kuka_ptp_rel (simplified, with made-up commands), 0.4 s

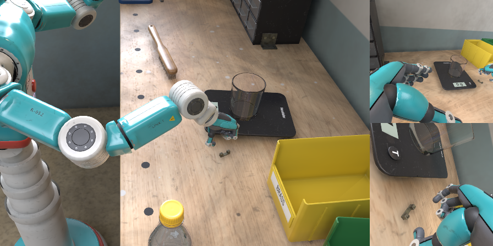R joints 77 37 -52 66 55 -66 -3, 510 -210 42, 11 -16 -98, 94 34 5, 25, tips 10 7 72, 10 55 73, 4 29 49, -6 27 44, -14 26 39. L joints 62 46 -5 105 87 -84 61, 380 147 221, 2 -87 -50, -100 -2 -1, 63, tips 10 8 81, 14 -69 82, 3 -70 83, -8 -70 80, -19 -69 68. Torso joints 304. Camera 302 -754 612, 16 72 -67, 98 -17 5

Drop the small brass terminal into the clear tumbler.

R: PTP_REL {A1 -2.55, A2 -2.72, A3 -0.32, A4 -6.34, A5 -0.80, A6 5.71, A7 -2.94}
R: GRIP(25.0)
